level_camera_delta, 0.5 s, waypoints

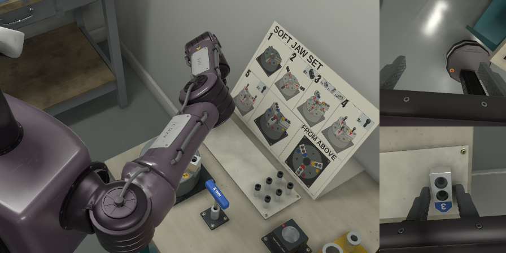R 77 1074 911, 0 100 0, -54 0 84, 38. L -379 759 1022, 0 100 0, 86 0 -51, 110. Base. Camera 1973, 1 78 63, 100 -1 0

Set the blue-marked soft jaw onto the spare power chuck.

R500500500500500500462 L500500501500500500500 B500500500
